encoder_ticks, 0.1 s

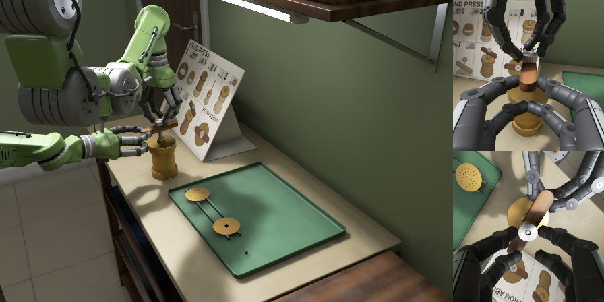R joints -30 8 51 49 126 140 48, 505 45 175, 0 0 -100, -30 95 0, 24, tips 19 -20 147, 18 20 147, -18 16 147, -18 -17 146. L joints -41 -26 -8 114 85 34 -7, 438 50 131, 96 -19 -20, -19 -98 0, 16, tips 18 15 146, 18 -17 146, -18 -6 142, -18 5 142. Torso joints 756. Base. Camera -255 -856 683, 66 58 -47, 65 -76 -3
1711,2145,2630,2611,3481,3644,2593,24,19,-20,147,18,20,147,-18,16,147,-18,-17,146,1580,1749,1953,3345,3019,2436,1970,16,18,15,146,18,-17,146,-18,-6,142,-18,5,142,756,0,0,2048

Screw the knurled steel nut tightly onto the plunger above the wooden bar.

1713,2142,2613,2636,3471,3651,2686,5,19,1,138,18,-9,133,-18,-10,134,-18,9,134,1579,1749,1953,3345,3018,2437,1970,1,18,-2,138,19,9,134,-18,7,135,-18,-8,135,756,0,0,2048
